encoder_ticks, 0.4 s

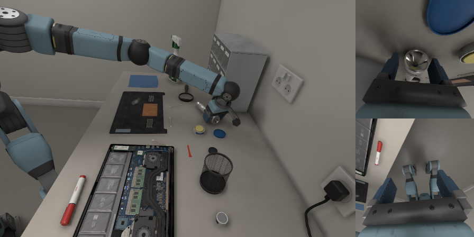R joints 94 15 -83 100 -85 98 -95, 511 16 245, 0 0 -100, 0 -100 0, 94. L joints 71 60 -79 41 75 -94 -41, 574 811 25, -32 13 -94, -38 -93 0, 68. Torso joints 220. Camera 882 202 487, -52 61 -60, 72 69 8
3114,2223,1107,3188,1081,3157,972,94,2854,2732,1146,2519,2903,978,1583,68,220

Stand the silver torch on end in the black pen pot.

3114,2223,1107,3188,1081,3157,972,94,2854,2731,1146,2519,2902,978,1583,28,220
